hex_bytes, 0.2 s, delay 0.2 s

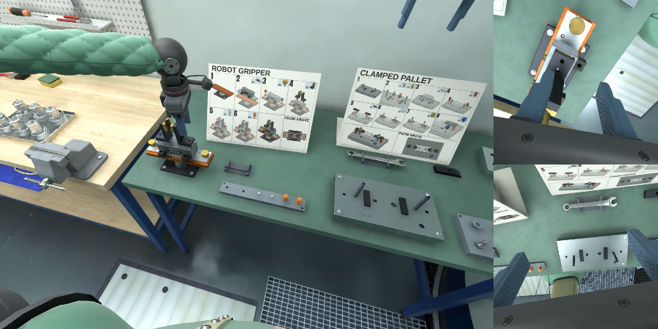R 463 221 658, 0 100 0, 99 0 -15, 110. L -191 467 551, -2 100 0, -1 0 -100, 48. Base. Head 8 49. Camera 1549, 0 76 64, 100 0 0

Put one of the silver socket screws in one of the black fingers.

7FC7FF7FD80080080000099490E93E7FA80C69EC87800800800800800
